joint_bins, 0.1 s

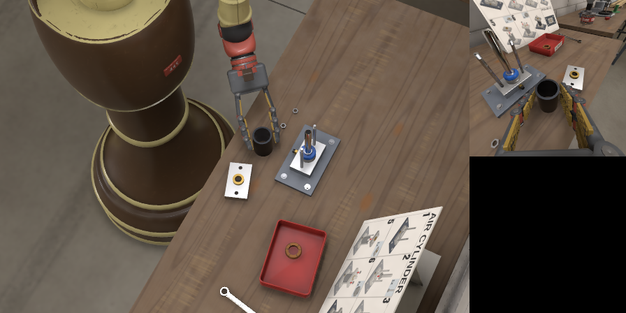R joints -28 15 84 82 -118 55 3, 482 12 48, 66 -47 -59, -58 -82 0, 55. Torso joints 409. Camera 1104 -602 1767, -34 28 -90, 75 66 -8

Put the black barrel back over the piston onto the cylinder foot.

128 128 128 128 128 128 128 80 128
